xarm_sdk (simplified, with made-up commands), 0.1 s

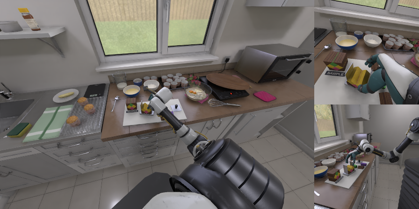R 513 -371 1014, 34 32 -88, 69 -73 1, 67, tips 15 5 125, 24 87 126, 6 88 125, -10 40 66, -22 39 60. Base. Head -40 43. Camera 57 -58 1527, 55 -47 -69, -64 -77 0
arm.set_servo_cartesian([512.8, -371.1, 1014.4, 179.6, -27.9, 43.6])
arm.set_gripper_position(594)
arm.move_thumb(14.7, 5.4, 124.7)
arm.move_index(23.5, 87.3, 125.5)
arm.move_middle(5.9, 87.7, 125.1)
arm.move_ring(-10.2, 40.4, 65.7)
arm.move_little(-21.5, 39.2, 59.6)
base.move(0.0, 0.0, 0.0)
head.move(-40.0, 43.2)

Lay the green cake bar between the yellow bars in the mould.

arm.set_servo_cartesian([504.5, -390.0, 1048.1, 180.0, -22.3, 42.9])
arm.set_gripper_position(597)
arm.move_thumb(14.7, 5.1, 124.8)
arm.move_index(23.5, 87.5, 125.5)
arm.move_middle(6.0, 87.8, 125.1)
arm.move_ring(-10.2, 40.6, 65.3)
arm.move_little(-21.3, 39.2, 59.7)
base.move(0.0, 0.2, 0.0)
